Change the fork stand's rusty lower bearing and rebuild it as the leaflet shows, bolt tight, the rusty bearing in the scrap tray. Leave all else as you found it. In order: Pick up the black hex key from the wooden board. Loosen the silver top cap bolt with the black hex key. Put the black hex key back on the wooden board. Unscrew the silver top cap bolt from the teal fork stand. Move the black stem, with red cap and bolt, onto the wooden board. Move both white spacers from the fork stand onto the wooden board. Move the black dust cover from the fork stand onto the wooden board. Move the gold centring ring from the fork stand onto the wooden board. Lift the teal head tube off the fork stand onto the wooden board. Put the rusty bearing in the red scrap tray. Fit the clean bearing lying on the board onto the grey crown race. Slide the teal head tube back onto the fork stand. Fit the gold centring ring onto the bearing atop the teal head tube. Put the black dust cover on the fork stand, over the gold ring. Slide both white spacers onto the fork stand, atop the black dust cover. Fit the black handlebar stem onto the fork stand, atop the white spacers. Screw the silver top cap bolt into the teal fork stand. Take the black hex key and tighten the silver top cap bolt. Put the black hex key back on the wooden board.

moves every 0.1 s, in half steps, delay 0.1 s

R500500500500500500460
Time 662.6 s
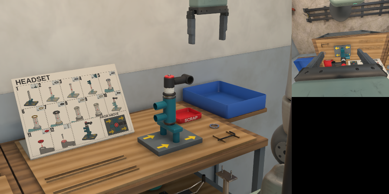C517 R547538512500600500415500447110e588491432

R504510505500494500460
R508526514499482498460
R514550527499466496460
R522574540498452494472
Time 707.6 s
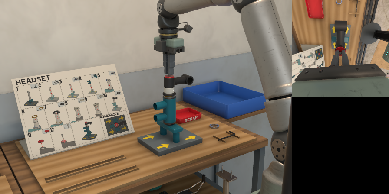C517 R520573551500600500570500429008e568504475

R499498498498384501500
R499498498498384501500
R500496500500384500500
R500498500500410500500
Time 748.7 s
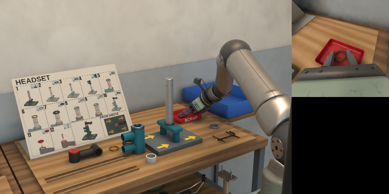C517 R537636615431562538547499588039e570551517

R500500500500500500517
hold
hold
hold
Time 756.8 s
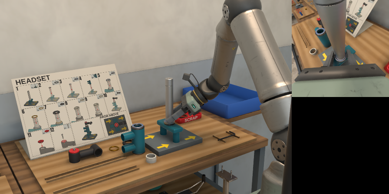C517 R518616551421561505506499600039e565513487

hold
R500500500500500500522
hold
hold
hold
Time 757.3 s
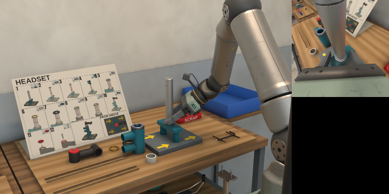C517 R518616551421561505505499600061e565513487

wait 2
R500480500501496496500
R502458499503494489500
R503430497505490482500
R503406497506486477500
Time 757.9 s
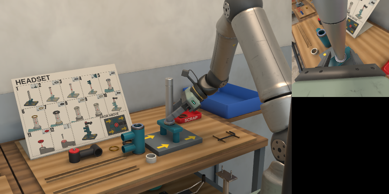C517 R518612551424564504503498600061e565511484

R504392499505484476500
R504386499507482473500
R501384496508480469500
R493394490508478464500
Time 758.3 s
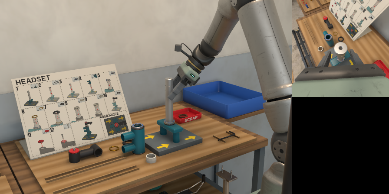C517 R519589550437577499490494599061e567503471

R466448476511472457500
R439510461511468453500
R427558457509472458500
R432584459507478467500
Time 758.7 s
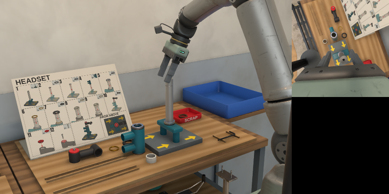C517 R512577545464593496468492595061e561501464

R435594463507482473500e430526497
R437594462507482473500
R442586465507484475500
R452576472506486477500
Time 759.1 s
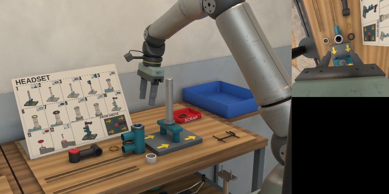C517 R497596537488599497453497588061e546507464

R472560483504490484500
R490542493502494493500
R499520498
R500506500502500499500
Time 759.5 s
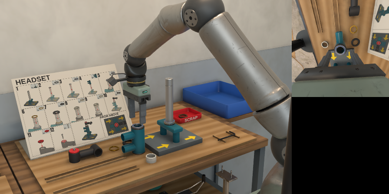C517 R490610532500600500446500584061e536513464

hold
hold
R502516499
R502534499
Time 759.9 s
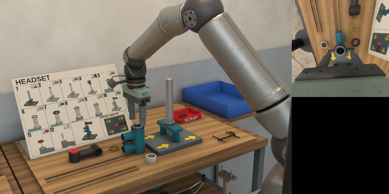C517 R490611532500600500446500584061e536513464

R501534502
R500524500
R500512500
hold
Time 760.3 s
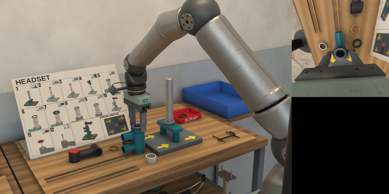C517 R491617532500600500446500584061e534515466

hold
hold
R500500500500500500476
hold
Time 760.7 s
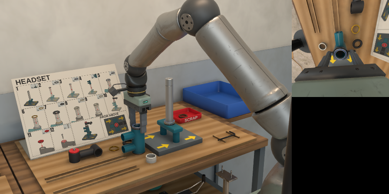C517 R491618533500600500446500584059e534515466

hold
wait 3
R500480500
R500456500
R500426500
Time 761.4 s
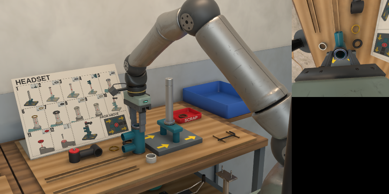C517 R491616533500600500446500584048e534515466

R500402500
R500386500
R500380500500502500500
R501380502
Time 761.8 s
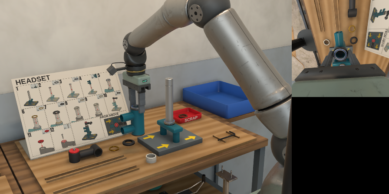C517 R491596532500600500446500584048e540510462

R506380505
R521386515
R538392524
R559406537
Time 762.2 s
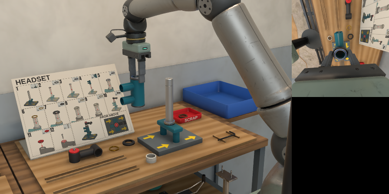C517 R493570534500600500447500585048e545506460

R573420545500502500500
R584434553
R584448553
R571476544
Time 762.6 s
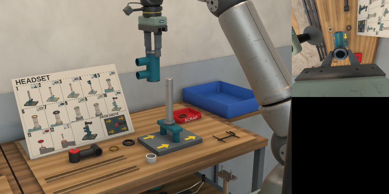C517 R508552543500600500447500585048e551505464

R551504533
R526520518
R507524504
R499514498
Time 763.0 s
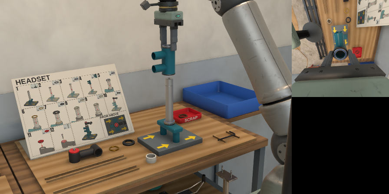C517 R520551551500600500448500585048e554505468

hold
hold
hold
R500506500
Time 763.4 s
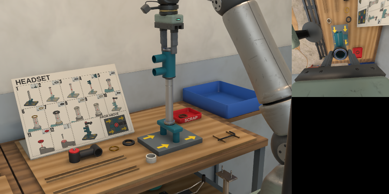C517 R520553551500600500448500585048e554505467

R501514502
R499516502
R500516500
R499518498
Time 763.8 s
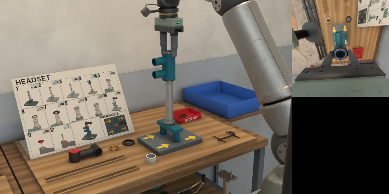C517 R520556551500600500448500585048e554505467

R500524500
R500542500
R500556500
R500560500
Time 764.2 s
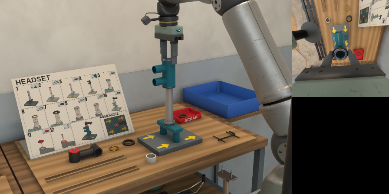C517 R520564551500600500448500585048e554505467

R500554500
R499540498
R501526498
R500520500
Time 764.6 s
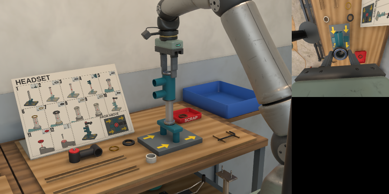C517 R520575551500600500448500585048e553505467

R500520500
R500520500
R500520500
R500522500
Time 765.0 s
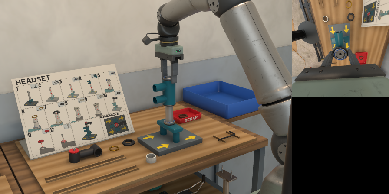C517 R520580551500600500448500585048e552506467

R500526500
R499540498
R500552500
R500548500
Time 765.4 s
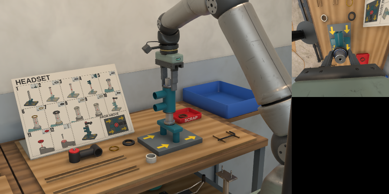C517 R520588551500600501448500585048e551507468

R500536500
R499524498
R500516500
R500508500
